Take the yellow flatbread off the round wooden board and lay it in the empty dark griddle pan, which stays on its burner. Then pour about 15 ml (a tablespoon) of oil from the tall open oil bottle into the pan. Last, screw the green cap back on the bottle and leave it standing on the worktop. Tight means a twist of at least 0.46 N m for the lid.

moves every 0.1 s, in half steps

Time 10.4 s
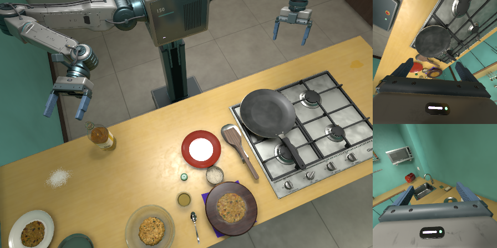C566 R402654324484507402403519518110e333650425 L604696435500590456583476450110e624645547

R499498504 L499498504
hold
hold
L497500504502500502500
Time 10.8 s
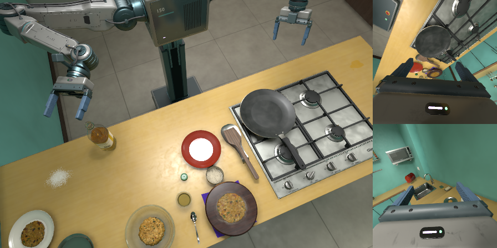C566 R402654324484507402403519518110e333650425 L604696435500590456583476450110e624645547

L493502503501500506500
L491504504502500509500
R498498502 L489504506504498511500
L486506508506498513500
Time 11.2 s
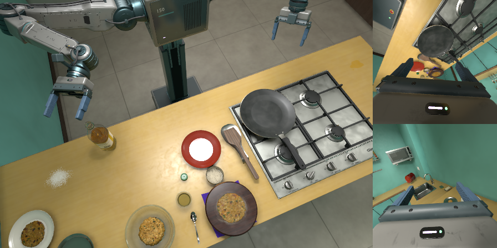C566 R402655324484507402403519518110e333650425 L603697435496591458585481450110e625646547

L484506507507498518500
L480506509507498520500
L478506508508498522500
L476506510508498524500
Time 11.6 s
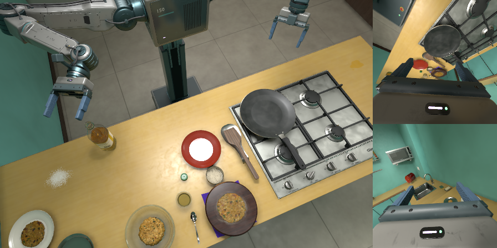C566 R402655324484507402403519518110e333650425 L600699436486591462587493451110e625645546

L474506509509498528500
L472504509509498530500
L470502507510496532500
L468498506510496536500
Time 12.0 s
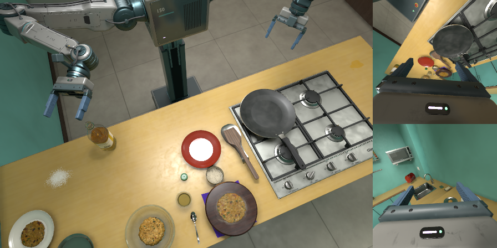C566 R402654324484507402403519518110e333650425 L595700437470589466587511452110e626646545

L466494506511496539500
L463490503511496541500
L465486502510494543500
L465482500510492547500
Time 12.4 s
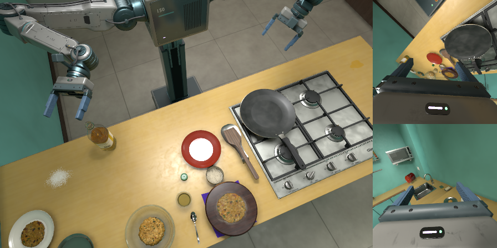C566 R402655324483507402403519518110e333650425 L589698437451582470583534456110e626645543

L466476498509492549500
L469470494507492550500
L473464491507490552500
L478456486506488556500
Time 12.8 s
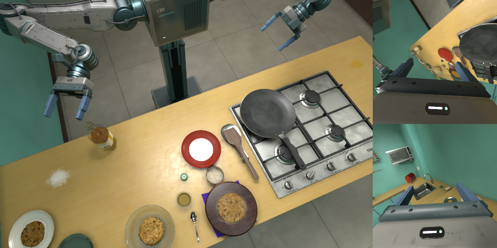C566 R402654324484507402403519518110e333650425 L584693435430565471571559462110e627648542

L483450481506488558500
L492444476505486560500
L499440471503484560500
L510436467503482562500
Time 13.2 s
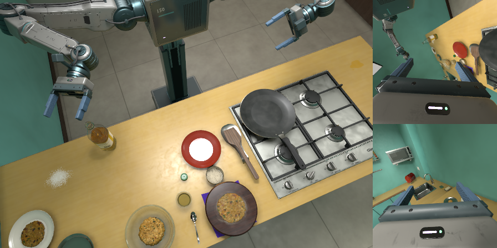C566 R402654324484507402403519518110e333650425 L583686432416543467552579469110e629649539

L523434464500480563500
L536430460499476563500
L551428457498474565500
L566428453496470564500
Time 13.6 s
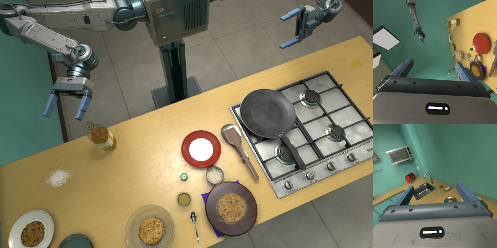C566 R402654324484507402403519518110e333650425 L589673424411506454520594474110e630651538

L580430450494466566500
L596432445490460563500
L611436441489452559500
L621442437488442555500
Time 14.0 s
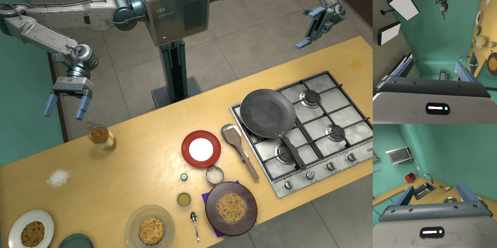C566 R402654324484507402403519518110e333650425 L603663415425477438495596471110e631653536

L628450434491430547500
L622466435499424536500
L602484442510426524500
L574500453520436514500
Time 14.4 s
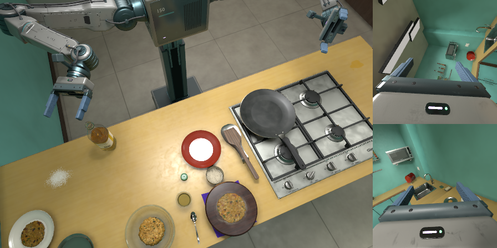C566 R402654324484507402403519518110e333650425 L626657403467462413486593465110e632659538

L546516462529446505500
L522530469538456501500
L500542480545468498500
L479552490548480495500e504546513
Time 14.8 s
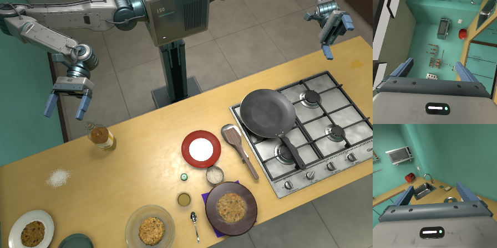C566 R402654324483507402403519518110e333650425 L631661398489479403492598480110e632665541

L461560501552490493500e504548509
L441564509555500490500e499540506
Re500498500 L421568522555512488500e502540502
L398570536556526486500e503538496
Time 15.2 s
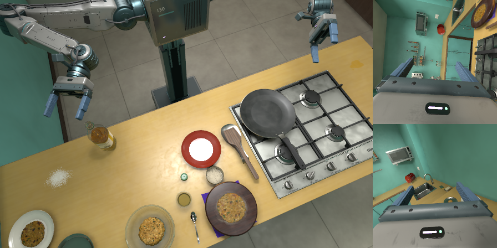C566 R402654324483507402403519518110e333650424 L623672398491510401496599510110e632674542

L379570551556538482500e502542498
L367564569555548480500e503546494
L360558588551558477500e504546489
L356552606547568474500e505548487
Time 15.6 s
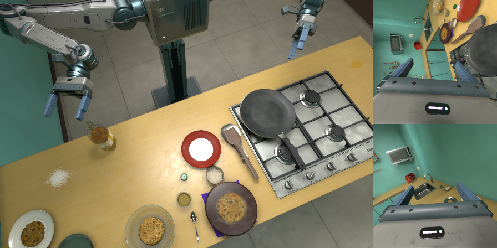C566 R402655324483507402403519518110e333650424 L598685409468545417517589542110e632680542

L359544624544576473500e504548480
L369534636538582472500
L391526640535582476500
L423510628530572483500
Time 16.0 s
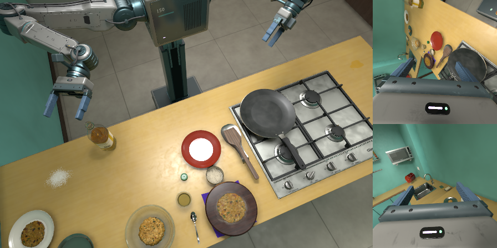C566 R402654324483507402403519518110e333650425 L577691430446567449550574545110e633688538

L470490584527546495500
L519470516522506512500
L557454445521464530500
L580448395522436547500
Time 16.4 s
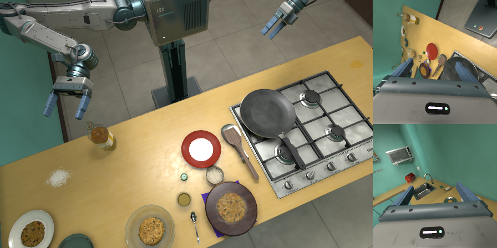C566 R402654324484507402403519518110e333650425 L578687435440570461550571549110e634703524

L589446370526422558500
L589448362528418566500
L583450361532420571500
L577456360533424575500
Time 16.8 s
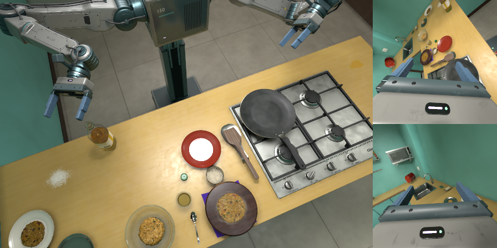C566 R402655324483507402403519518110e333650425 L594678410438553442490567573110e631717502

L569462356534430578500
L562472351536434578500
L553484345535440576500
L542496341532444571500
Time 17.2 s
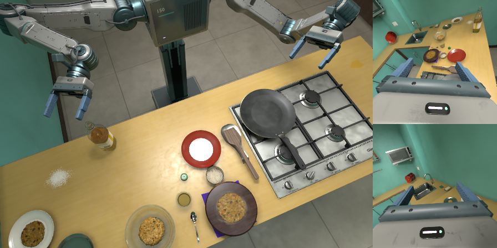C566 R402654324483507402403519518110e333650425 L603674389440541431444541572110e623724478

L532508337529450564500
L522522337524454555500
L514534336520456546500
L506548338518458536500
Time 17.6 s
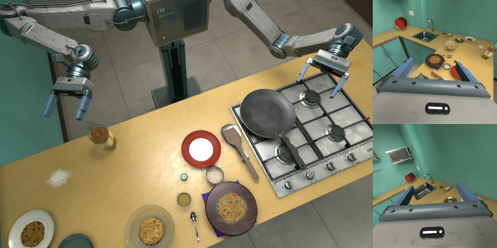C566 R402655324483507402403519518110e333650425 L607676361447533422419507558110e611727457

L497558343515460527500
L487566349514464521500
L476572357514466515500
L466574368514470511500
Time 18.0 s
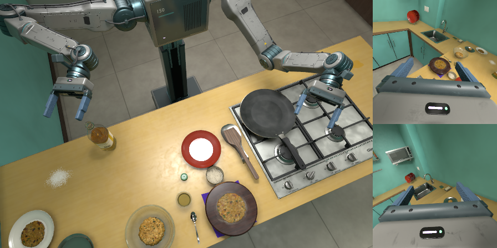C566 R402655324483507402403519518110e333650425 L605687335458534416409491541110e597728442

L456576378515472507500
L448576387513474505500
L440574395514478501500
L434570406513480498500
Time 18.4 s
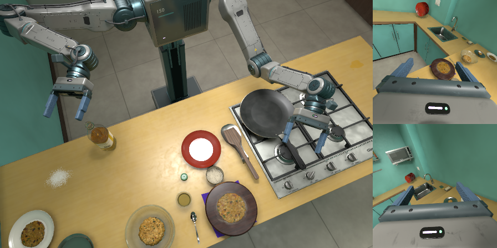C566 R402655324483507402403519518110e333650425 L597699315469539414405485528110e582729431

L428564415513484496500
L424562425511486494500
L421556432512488492500
L421550441510490492500
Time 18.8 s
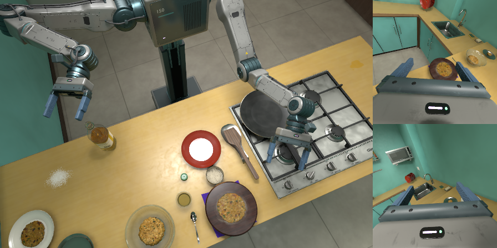C566 R402655324483507402403519518110e333650425 L584710301476546415403486519110e568727423

L420544449508492491500
L423538455508494491500
L424534461506494491500
L427530466506496489500
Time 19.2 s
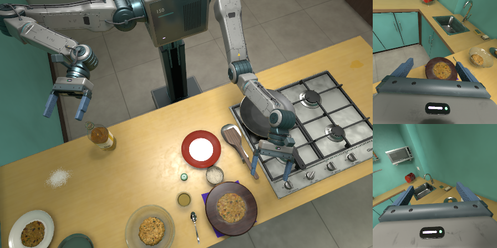C566 R402655324483507402403519518110e333650425 L569718291483552416401491515110e556725418

L430526473506498491500
L435522478504500491500
L440518481503500492500
L448514486503500492500
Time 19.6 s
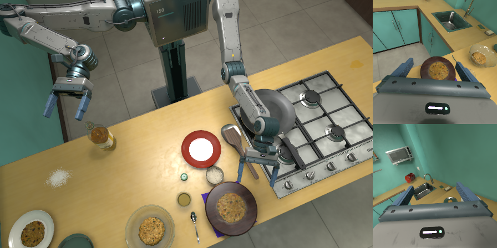C566 R402655324483507402403519518110e333650425 L558722287486555418401496514110e548723416

L454510487501500492500
L461506493501500494500
L467506494501500496500
L476502498501500496500
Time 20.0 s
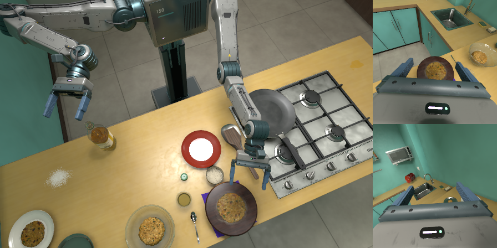C566 R402655324483507402403519518110e333650425 L551724285488556418401499514110e543722415

L482500499
L492500501
hold
hold
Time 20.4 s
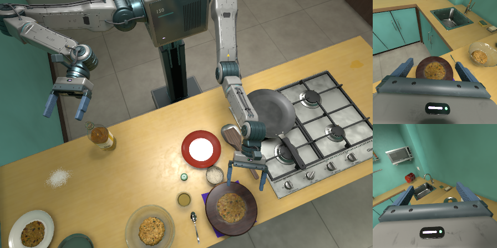C566 R402655324484507402403519518110e333650425 L549725284488557418401500514110e541722415

hold
L501496504
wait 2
L503494507
L502494509
hold
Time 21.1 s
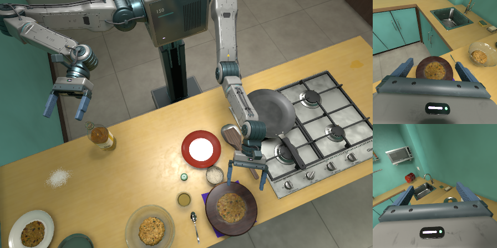C566 R402655324484507402403519518110e333650425 L549724285488557418401500514110e541722415

hold
hold
hold
R499502504 L502500502
R501514504e500518498 L502512502e501510496
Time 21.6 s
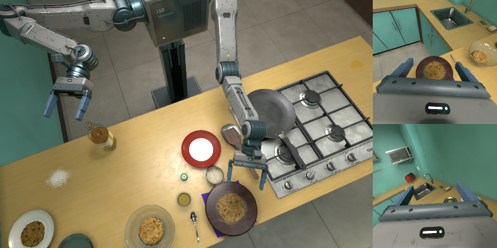C566 R402655324483507402403519518110e333650425 L549725285488557418401500514110e541722415

R501530504e500532498 L501528504e501528496
R501546504e500546498 L501548504e500544498
R501556504e497566493 L502558502e500550500
R499556504e497568493 L502556502e500548498
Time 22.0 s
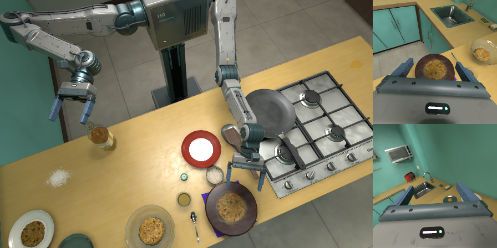C566 R402663324484507402403519517110e333658424 L549733285488557418401500514110e541729415

R499552504e499560496 L502552502e500548498
R499548504e500552498 L499548504e500548498
R499548506e500550498 L501548504e500548498
R501548506e502550500 L501548504e500548498
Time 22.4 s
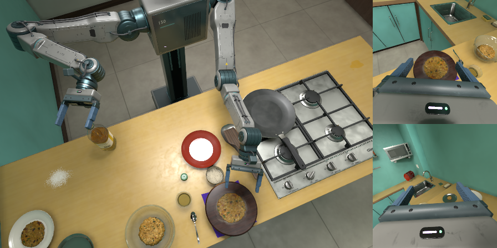C566 R402672324483507402403519518110e333668424 L549742285488557418401500514110e541738415

R501550504e500554498 L501552504e500550498
R501546504e502546500 L501548504e500546498
R500546502e500548498 L501548504e500546498
R499546504e502546500 L501544504e500544498
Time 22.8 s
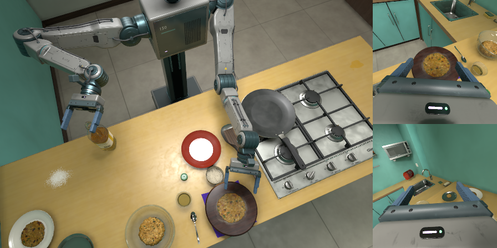C566 R402681324484507402403519518110e333677424 L549751285488557418401500514110e541746415

R499546504e502546500 L501546504e501546496
R501544504e504538503 L502542502e501544496
R501534504e507520507 L502534502e501540494
R501520504e505508507 Le501524494
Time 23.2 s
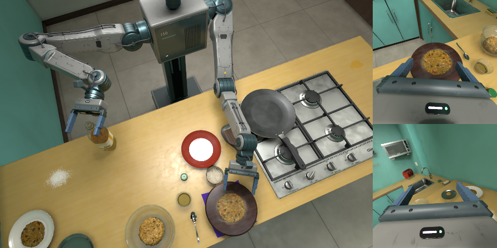C566 R402688324483507402403519518110e333684424 L549758285488557418401500514110e541755415

L501506504
hold
hold
hold
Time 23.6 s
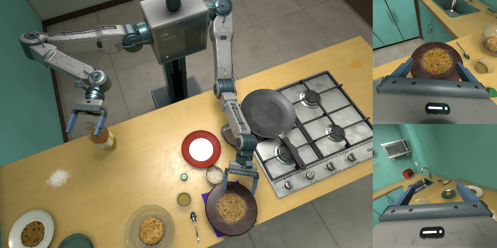C566 R402689324483507402403519518110e333684425 L549758285488557418401500514110e541756415

hold
hold
L497512493500500500497
L491526484498498500491
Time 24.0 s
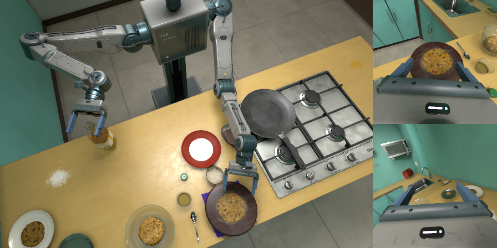C566 R402689324483507402403519518110e333684425 L549759284488557418401500514110e541756415

L483548470
L479562461496496501491
L477572457496496501500
L479572459496496501500
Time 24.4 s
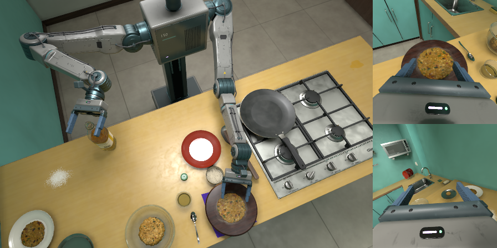C566 R402689324484507402403519518110e333684425 L546770277490555417401500512095e540752413

L485560473498496500500
L492544488
L498530500
L501520504
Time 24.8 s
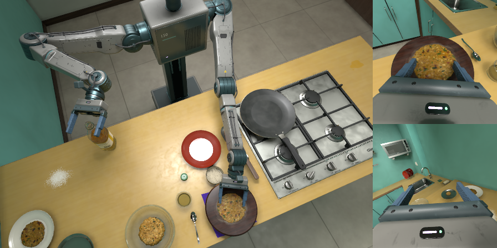C566 R402689324484507402403519518110e333684425 L544778274491555417401500511095e541746411

hold
L501508506
hold
L501506504502500500490
L501506504502500500490
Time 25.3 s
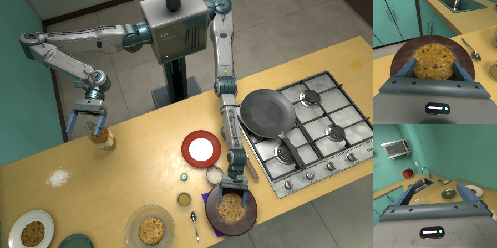C566 R402689324484507402403519518110e333684425 L544778274491554416401500511095e541746411

L501506506502500500490
hold
L501506506502500500490
L501506504502500500490
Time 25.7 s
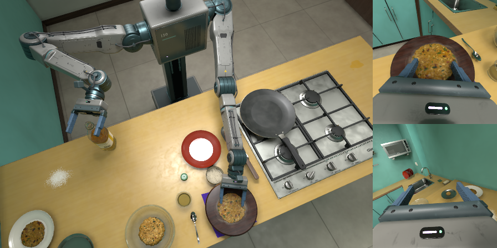C566 R402689324484507402403519518110e333684425 L544778274491554416401500511085e541746411

L501506504502500500490
L501506504502500500490
L501506506502500500490
L501506506502500500490
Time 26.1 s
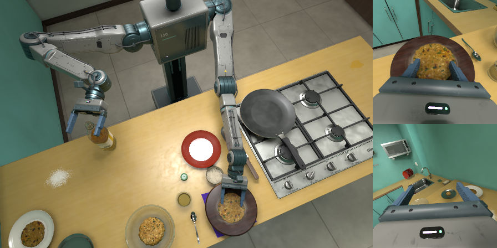C566 R402689324484507402403519518110e333684425 L544778274491554416401500511076e541746410

L501506506502500500490
L501506504502500500490
L501506504502500500490
L501506504502500500490
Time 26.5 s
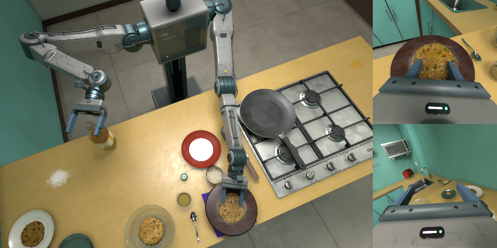C566 R402689324484507402403519518110e333684425 L544778274491554416401500511056e541746410

L501506506502500500490
L501506506502500500490
L499506506502500500490
L499506506502500500490
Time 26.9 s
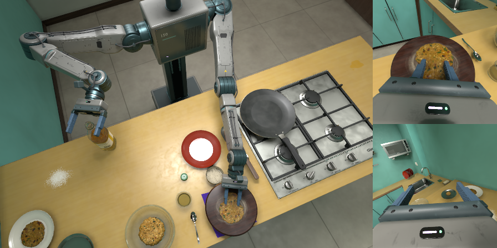C566 R402689324484507402403519518110e333684425 L544778274491554416401500510038e541746410

L499506506502500500490
L501506506502500500490
L501506504502500500490
L501506504502500500490
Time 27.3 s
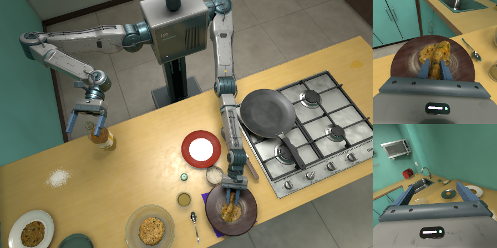C566 R402689324484507402403519518110e333684425 L544778274492554416401500510027e541746411

L501506504502500500490
L501506506502500500495
hold
L499506506502502500497
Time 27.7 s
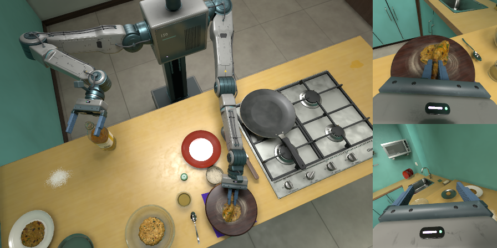C566 R402689324484507402403519518110e333684425 L544778274492554416401500510012e541746411

hold
hold
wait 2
L501498504500500500500
hold
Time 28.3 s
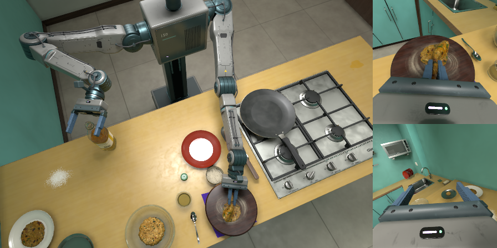C566 R402689324484507402403519518110e333684425 L544778274491554416401500511012e541746410

hold
hold
hold
L499498504502500500497
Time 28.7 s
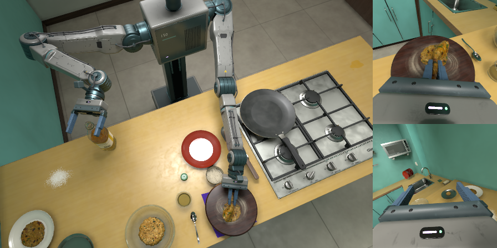C566 R402689324483507402403519518110e333684425 L544778274491554416401500511012e541746411

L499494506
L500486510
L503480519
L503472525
